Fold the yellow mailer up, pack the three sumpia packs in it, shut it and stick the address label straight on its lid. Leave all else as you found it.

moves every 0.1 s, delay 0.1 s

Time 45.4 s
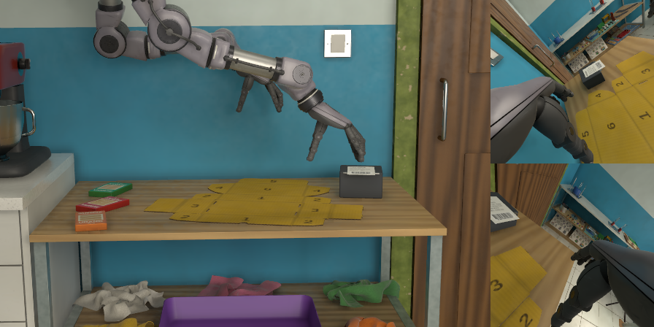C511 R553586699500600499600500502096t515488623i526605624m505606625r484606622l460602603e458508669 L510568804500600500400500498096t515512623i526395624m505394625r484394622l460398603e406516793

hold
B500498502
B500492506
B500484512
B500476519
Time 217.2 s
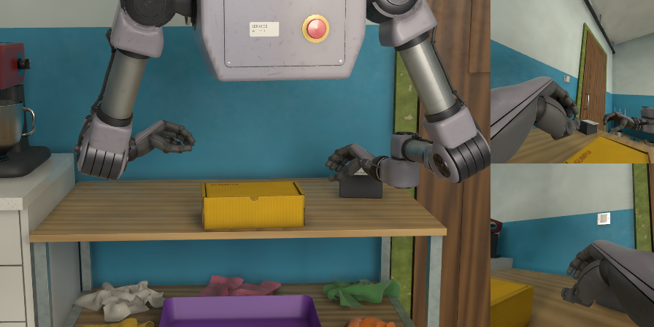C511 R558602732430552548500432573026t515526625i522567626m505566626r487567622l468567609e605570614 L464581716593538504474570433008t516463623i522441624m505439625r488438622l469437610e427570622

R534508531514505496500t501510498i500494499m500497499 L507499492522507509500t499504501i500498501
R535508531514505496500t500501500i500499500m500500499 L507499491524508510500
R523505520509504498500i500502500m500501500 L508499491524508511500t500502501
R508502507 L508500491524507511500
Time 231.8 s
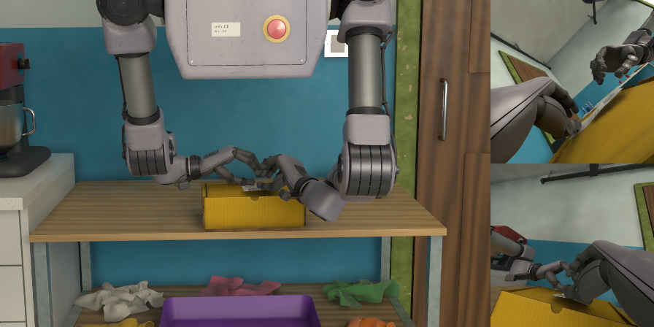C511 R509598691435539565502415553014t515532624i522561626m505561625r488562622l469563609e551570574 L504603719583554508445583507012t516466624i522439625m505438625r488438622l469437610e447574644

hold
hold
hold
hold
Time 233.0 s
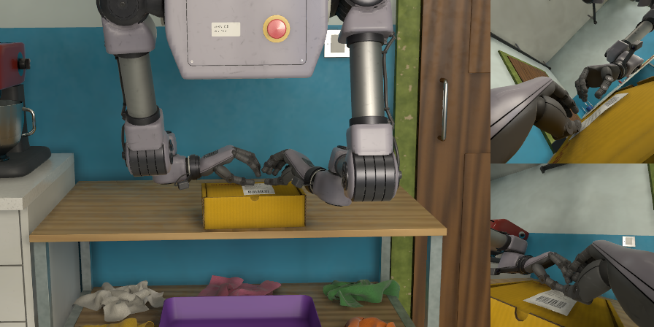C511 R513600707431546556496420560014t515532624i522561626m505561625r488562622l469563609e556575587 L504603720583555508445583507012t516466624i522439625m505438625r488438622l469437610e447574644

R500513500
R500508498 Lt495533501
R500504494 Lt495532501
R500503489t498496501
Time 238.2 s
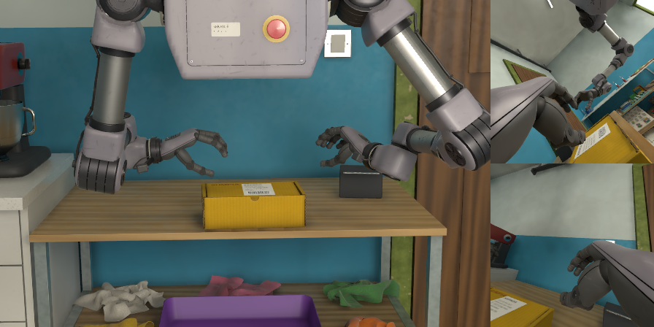C511 R548586712432546556496420560041t515519625i523574626m505574625r487574622l466575609e606561598 L479588700583556509444582507043t515484625i523426625m505426625r487426622l466425610e422577621

L493497497
L501500500t500499500
hold
hold
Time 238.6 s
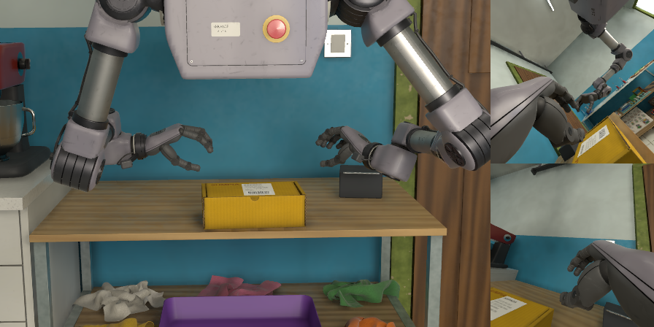C511 R548586712432546557496420560041t515519625i523574626m505574625r487574622l466575609e606561598 L473586698583555508444583507040t515481624i523426625m505426625r487426622l466425610e415575620

hold
L499500500
hold
hold
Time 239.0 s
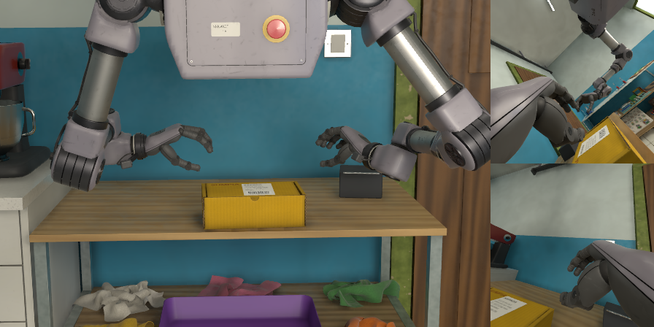C511 R548586712432546557496420560041t515519625i523574626m505574625r487574622l466575609e606561597 L472586698583555508444583507040t515481624i523426625m505426625r487426622l466425610e415575620

hold
hold
hold
hold
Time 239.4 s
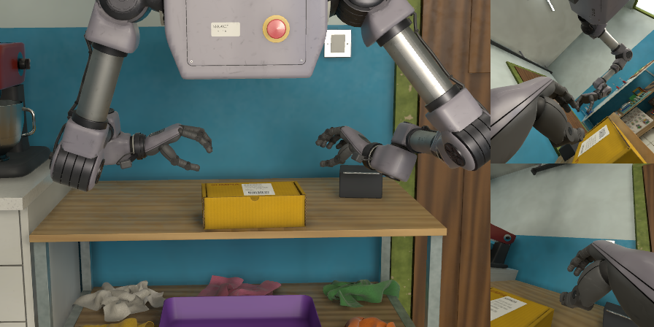C511 R548586712432546557496420560041t515519625i523574626m505574625r487574622l466575609e606561597 L472586698583555508444583507040t515481624i523426625m505426625r487426622l466425610e415575620

hold
hold
hold
hold
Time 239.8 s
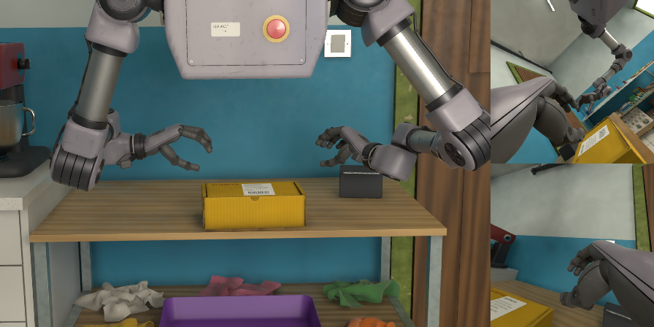C511 R548586712432546557496420560041t515519625i523574626m505574625r487574622l466575609e606561597 L472586698583555508444583507040t515481624i523426625m505426625r487426622l466425610e415575620

done
